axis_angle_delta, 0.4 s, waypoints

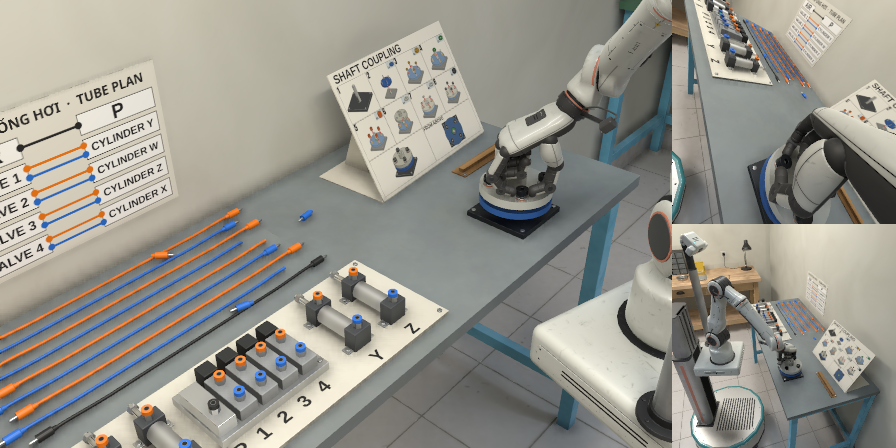R 483 -59 78, 0 0 -100, 56 83 1, 9, tips 25 44 155, 26 86 156, 9 63 99, -14 59 89, -30 58 80. Base. Camera -447 868 880, 73 -39 -56, -50 -87 -4

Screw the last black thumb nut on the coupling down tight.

position: -0.1 0.0 0.0; gripper: 1.5; thumb: -1.0 -0.3 0.0; index: 0.8 0.3 0.0; middle: 0.0 0.0 0.0; ring: 0.0 0.0 0.0; little: 0.0 0.0 0.0
base: 0.0 0.0 0.0
